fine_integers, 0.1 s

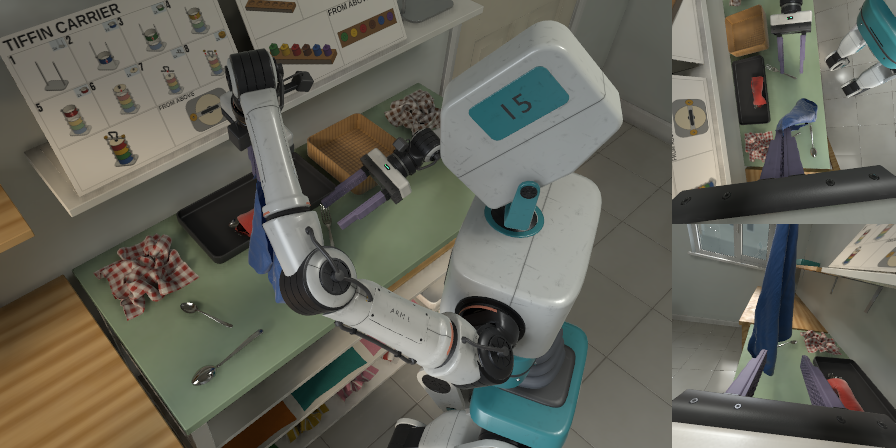R 440 -57 984, 52 77 -37, 84 -54 6, 62. L 502 122 1232, 17 -22 -96, -90 36 -25, 2. Base. Camera 51 764 1942, 29 -61 -74, -90 -43 0
44024,-5683,98438,-19568,-11213,-13766,6155,50181,12230,123216,-17100,25724,-4447,181,0,0,0

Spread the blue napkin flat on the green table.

44023,-5685,98432,-19569,-11212,-13766,6155,50180,12233,123229,-17098,25734,-4461,291,-4,5,0
